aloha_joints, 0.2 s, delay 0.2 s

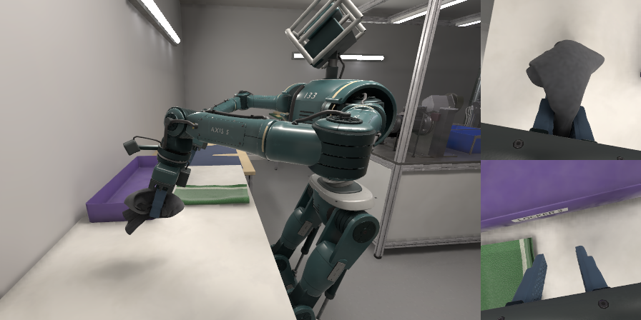R joints 92 49 -102 105 66 -66 63, 535 -217 962, 41 0 -91, 0 -100 0, 40. L joints 85 55 -83 94 75 -77 38, 561 298 1008, 34 -1 -94, -3 -100 0, 15. Torso joints 431. Base. Camera 433 793 1276, -12 -95 -30, -99 12 1
[1.481, 0.959, -1.455, 1.637, 1.313, -1.339, 0.664, 0.14, 1.604, 0.855, -1.789, 1.833, 1.159, -1.157, 1.092, 0.36, 0.431, 0.000, 0.000, 0.000]

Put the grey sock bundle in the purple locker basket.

[1.486, 0.805, -1.467, 1.544, 1.285, -1.269, 0.762, 0.08, 1.603, 0.855, -1.789, 1.832, 1.158, -1.155, 1.092, 0.36, 0.432, 0.000, 0.000, 0.000]
